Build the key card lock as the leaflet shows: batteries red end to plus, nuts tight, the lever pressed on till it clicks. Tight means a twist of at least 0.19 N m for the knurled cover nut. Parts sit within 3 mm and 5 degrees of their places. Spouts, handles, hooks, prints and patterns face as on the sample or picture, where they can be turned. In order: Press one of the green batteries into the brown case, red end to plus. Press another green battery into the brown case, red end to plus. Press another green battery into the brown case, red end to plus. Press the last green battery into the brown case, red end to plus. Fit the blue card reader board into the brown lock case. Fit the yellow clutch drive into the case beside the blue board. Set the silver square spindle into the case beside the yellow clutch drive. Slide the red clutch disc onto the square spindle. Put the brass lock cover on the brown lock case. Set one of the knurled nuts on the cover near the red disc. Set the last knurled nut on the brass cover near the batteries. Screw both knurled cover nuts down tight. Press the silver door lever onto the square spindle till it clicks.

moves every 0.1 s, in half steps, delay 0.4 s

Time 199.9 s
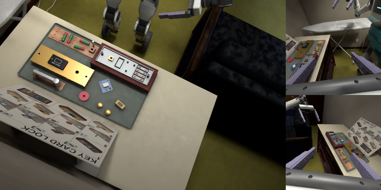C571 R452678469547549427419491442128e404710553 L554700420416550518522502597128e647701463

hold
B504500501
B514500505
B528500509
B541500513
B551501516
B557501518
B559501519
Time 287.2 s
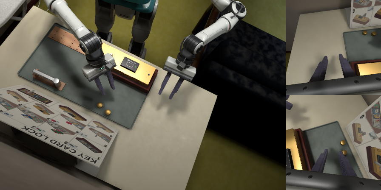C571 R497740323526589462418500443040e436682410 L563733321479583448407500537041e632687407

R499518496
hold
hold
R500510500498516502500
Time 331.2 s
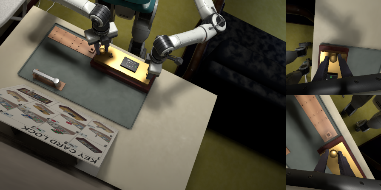C571 R488739375500600501585499553033e424677414 L546739350500600500496500400032e607689389

R500500500500614500500 L500502500500612500500
R500500500502618500500 L500502500498616500500
R498500500502616500493 L500502500498618500493
R498500500500616500500 L500502500498616500500
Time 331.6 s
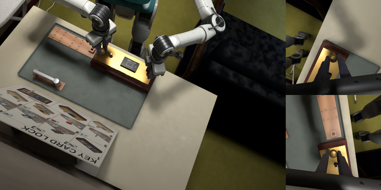C571 R488739375500600500576500565026e424677414 L546739349499600500510500400026e607690389

R498500500500618502504 L500502500498616500504
R498500500502618500500 L500502500498616500500
R498500500502616500500 L500502500500616500500
R498500500502616500500 L500502500500618500500
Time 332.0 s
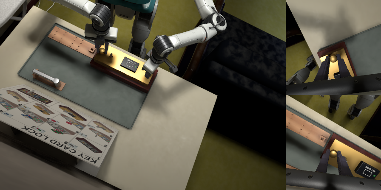C571 R488740375501600500599499483026e424677414 L546739349500600500430500429026e607688389

R498500500502616500500 L500502500500618502500
R498500500502618500500e502494498 L500502500500616502500
R496500501502618500500 L498502500500616500500
R496500501502616500500 L498502500500616500500
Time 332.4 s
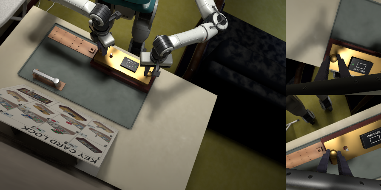C571 R489740375501600500548499412026e424678414 L546739349500600500400500510026e608686389

R498500502502616500500 L498502500500616502500
R498500502502616500500 L500502500500618500500
R498500502502616500500 L498502500500618500500
R498500502502618498500 L498502500500616500500e504488501
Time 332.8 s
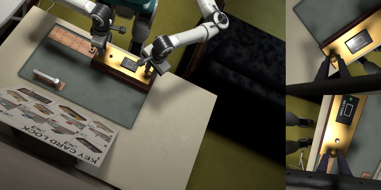C571 R489740375500600499461499408026e424677414 L546739349500600500445500584026e608685389

R498500502502618498500 L498502500500616500500
R500500502502616498500 L498502500500616500500
R500500502500616498500 L498502500500616500500
R500500502500616498500 L500502500500616500500
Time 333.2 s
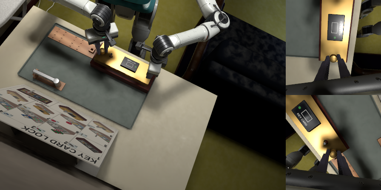C571 R488740375499600499404499472026e424678414 L546739349500600500532500595026e608684389

R500500502500616498500 L500502502500618500500
R500500502500616500500 L500502502500618500500
R500500502500618500500 L500502500500616500500
R500500502500610500500 L500502500500608500500
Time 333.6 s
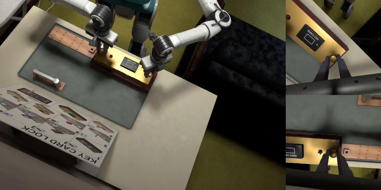C571 R488740375499600500418499557026e425678414 L546739349500600500594500535026e609682389

R500500500500566500500 L500502500500568500500
R500500500500522500500
hold
hold
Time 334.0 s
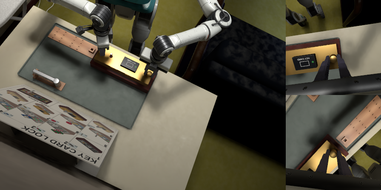C571 R488740375500600501494499600026e425679414 L546739349500600500586500449026e609682389

R500500500500500500510 L500500500500500500510
R500500500500490500506 L500500500500490500506
R500500500500450500500 L500500500500448500500
R500500500500406500500 L500500500500406500500
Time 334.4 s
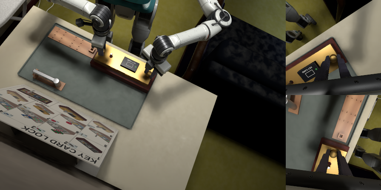C571 R488740375500600501523499597026e425680414 L546739349500600500567500426026e609681389

R500500500500388500500 L500500500500388500500
R500500500500384498500 L500500500500384500500
R500500500500382498500 L498500500500384500500
R500500500498384500500 L498500500500384500500
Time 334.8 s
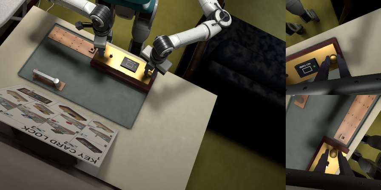C571 R488740375500600501497499600036e425679414 L546739349500600500584500446030e609682389

R500500500498384500500 L500500500500384500500
R500500500500384500500 L502500500500382500500
R500500500500384500500 L500500500500382502500
R500500500500384500500 L500500500500384502500
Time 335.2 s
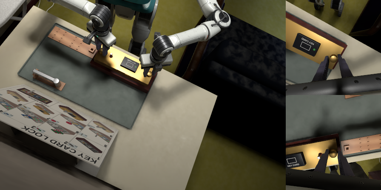C571 R488740375500600501420500560032e425679414 L545739349500600500595500531032e609683389

R500500500500384500500 L500500500500384500500
R500500500500384500500 L500500500500384500500e500500500
R500500500500382500500 L500500500500384500500
R500500500500382500500 L500500500500384500500
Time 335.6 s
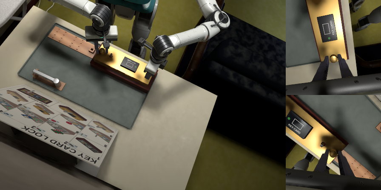C571 R488740375500600500403500476032e424678414 L545739349499600500535501594032e609684389

R500500500500384498500 L500502500500384500500
R500500500500384498500 L500500500500384500500
R500500500500384500500 L500500500500384500500
R500500500500384500500 L500500500500384500500
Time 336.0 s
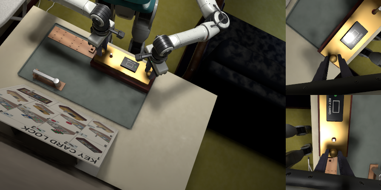C571 R488740375500600500458500409032e424678414 L546739349500600500449500586032e609684389

R500500500500384500500 L500500500500384500500
R500500500500384500500 L500500500500382500500
R500500500500384500500 L500500500500382500500
R500500500500384500500 L500500500500384500500
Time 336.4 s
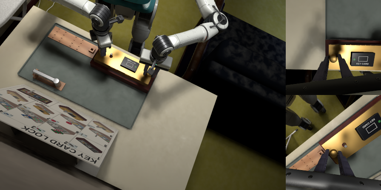C571 R488740375500600500544500410032e424677414 L546740349500600500401500514032e608686389

R500500500500384500500 L500500500500384500500e500500500
R500500500500384500500 L500500500500384500500
R500500500500384500500 L500500500500384500500
R500500500500392500489 L500502502500392500489
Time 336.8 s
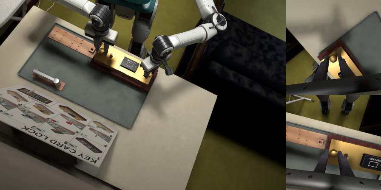C571 R488740375500600500598500478032e424677414 L546739349500600500427500431032e607688389

R500500500500432500500 L500500500500432500500
R500500500500484500500 L500500500500484500500
R500500500500546500500 L500500500500546500500
R500500500500594500500 L500500500500594500500
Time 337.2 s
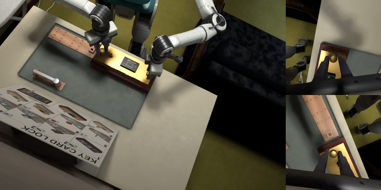C571 R488740375500600501579499561032e424677414 L546740349500600500507500400032e607689389

R500500500500614502493 L500500500500614500500
R500500500500616502504 L500500500500616500500
R498500500500616502500 L500500500500616500493
R498500500500616502500 L500500500500618500504
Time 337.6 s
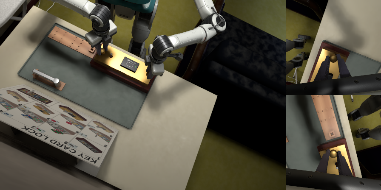C571 R488740375500600501582499557026e424677414 L546740349500600500500500400026e607689389

R498500500500618502500 L500500500500618500500
R498500500502618502500 L500500500500616500500
R498500500502616502500 L500500500500616500500
R498500500502616502500 L500500500500616500500
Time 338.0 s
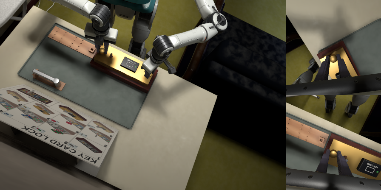C571 R488740375501600500596499472026e424677414 L546740349500600500423500437025e608687389

R498500500502616500500 L500500500500616500500
R498500500502616500500 L500500500498616500500
R498500502502618500500 L500500500498616500500
R498500502502618500500e502494498 L498500500498618500500
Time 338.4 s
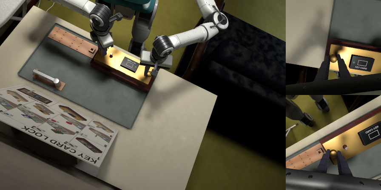C571 R489740375501600499538499408026e424678414 L546740349500600500402500521025e608686389

R498500502502616500500 L498500500498618500500
R498500502502616500500 L498500500498616500500
R498500502502616498500 L498500500500616500500
R498500502502616498500 L498500500500616502500
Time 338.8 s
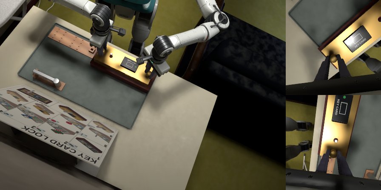C571 R489740375500600499451499413026e424678414 L546740349500600500455500589025e608685389

R498500502502618498500 L498500500500616502500
R500500502502618498500 L500500500500618502500
R500500502500616498500 L500500500500618502500
R500500502500616498500 L498500500500616502500
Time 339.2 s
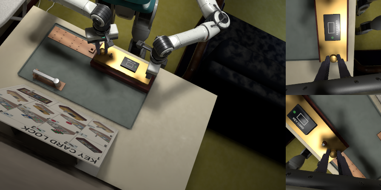C571 R488740375499600499402499483026e424678414 L546740349500600500541500591025e608684389

R500500502500616498500 L498500500500616502500
R500500502500616498500 L500500500500616502500
R500500502500618498500 L500500500500616502500
R500500500500610500500 L500500500500608502500
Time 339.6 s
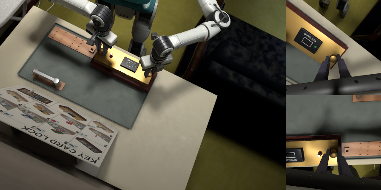C571 R488740375499600500425499566026e425678414 L546740349500600500597500524025e609683389

R500500500500566500500 L500500500500568500500
R500500500500522500500
hold
hold
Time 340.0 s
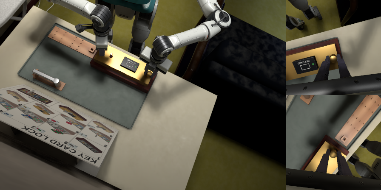C571 R488740375500600501504499600026e425679414 L546740349500600500581500441025e609682389

R500500500500500500510 L500500500500500500510
R500500500500492500506 L500500500500492500507
R500500500500450500500 L500500500500450502500
R500500500500406500500 L500500500500406502500e502496500
R500500500500386498500 L500500500500388500500
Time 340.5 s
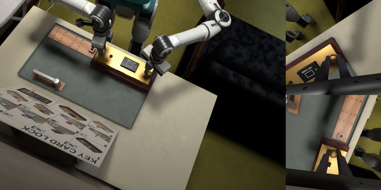C571 R488740375500600501523499597026e425680414 L546740349500600500567500426025e609682389

R502500500500384498500 L500498500502384500500
R500500500498384500500 L498500502502382502500
R500500500498382500500 L500500502500384502500
R500500500500384500500 L500500500500384500500
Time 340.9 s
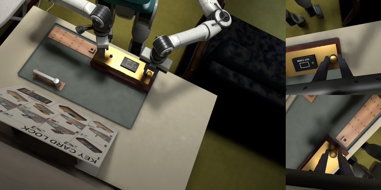C571 R488740375499600501475499597032e425679414 L546740349500600500594500466032e609682389

R500500500500384500500 L500500500500384500500
R500500500500384500500 L500502500500384500500
R500500500500384500500 L500500500500384500500
R500500500500382498500 L500500500500384500500
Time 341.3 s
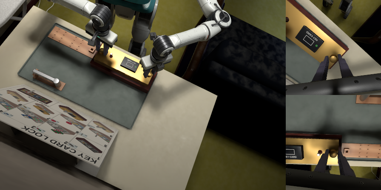C571 R488740375500600500409500541032e424679414 L546740350499600500586501552032e609683389

R500500500500382498500 L500500500500384500500
R500500500500384500500 L500500500500382502500
R500500500500384500500 L500500500500382502500
R500498500500384500500 L500500500500384500500
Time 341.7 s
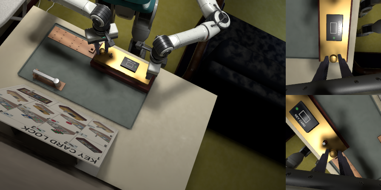C571 R488740375500600500411500455032e425678414 L545740349500600499514501599032e609684389

R500500500500384500500 L500500500500384500500
R500500500500384500500 L500500500500384500500
R500500500500384500500 L500500500502384500500
R500500500500384500500 L500500500502384500500e500500500
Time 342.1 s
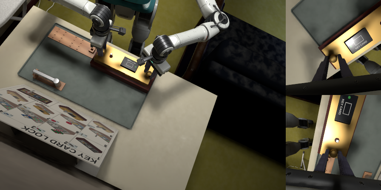C571 R488740375500600500479500402032e424678414 L546740350500600499431500572032e609685389

R500500500500384498500 L500500500500384500500
R500500500500384500500 L500500500500384500500
R500500500500384500500 L500500500500384500500
R500500500500382500500 L500500500500384500500
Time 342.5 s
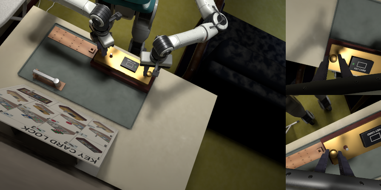C571 R488740375500600500563500422032e424677414 L546740350500600500400500492032e608687389

R500500500500384500500 L500500500500384500500
R500500500500384500500 L500500500500384500500
R500500500500392500489 L500500500500392500488
R500500500500432500500 L500500500502432500500
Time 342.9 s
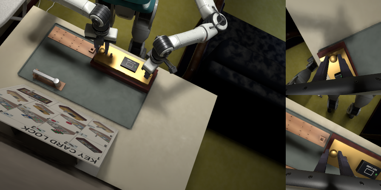C571 R488740375500600500600500500032e424677414 L546740349500600500444500417032e608687389

R500500500500484500500 L500500500502484500500
R500500500500546500500 L500500500500546500500
R500500500500594502500 L500500500500594500500
R500500500500614502500 L500500500500612500500
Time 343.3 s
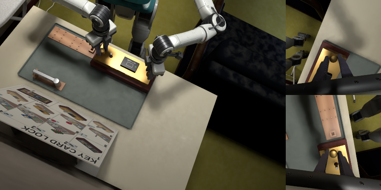C571 R488740375500600501568499573032e424677414 L546740349500600500522500402032e607689389

R500500500500616500500 L500500500498616500493
R498500500500616500493 L500500500498618500504
R498500500500616502504 L500500500498616500500
R498500500500618502500 L500500500498616500500
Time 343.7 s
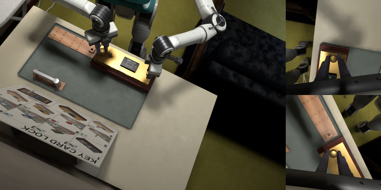C571 R488740375500600501593500537026e424677414 L546740349500600500479500402026e607689389

R498500500500618500500 L500500500498618500500
R498500500502616500500 L500500500498618500500
R498500500502616500500 L500500500500616500500
R498500500502616500500 L500500500500616500500
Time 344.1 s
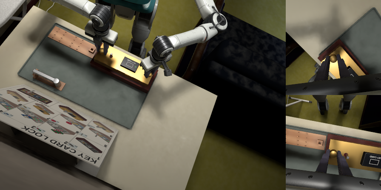C571 R488740375501600500587499451026e424678414 L546740349500600500411500455025e608687389

R498500500502616500500 L500500500500616502500
R498500500502618500500e502492498 L500500500500616502500
R498500502502618500500 L500500500500616502500
R498500502502616500500 L500500500500616502500
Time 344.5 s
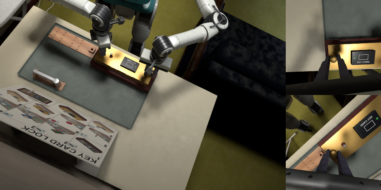C571 R488740375500600500517499401026e424678414 L546740349500600500409500542025e608686389

R498500502502616500500 L500500500500618500500
R498500502502618500500 L500500500500618500500
R498500502502618498500 L500500500500616500500
R498500502502616498500 L500500500500618500500
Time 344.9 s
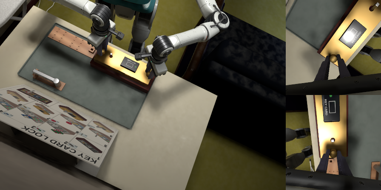C571 R488740375500600499433499425026e424677414 L546740349500600500476500597025e608685389

R500500502502618498500 L500500500500620500500
R498500500500622500500 L500500500500622500500
R498500498500626502500 L500500500500626500490
R498500500500626502490 L500500502500626500490
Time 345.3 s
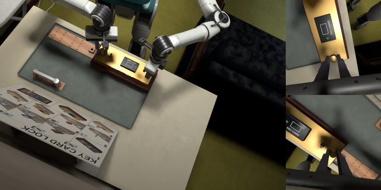C571 R488740375500600500400500503026e424678414 L546740349500600500559500581025e609684389

R498500500500626500500 L500500502498626500490
R498500502502624500500 L499500504498626500500
R498500500502618500500 L501500506500618498500
R498500500502578500500 L501500504500578500500
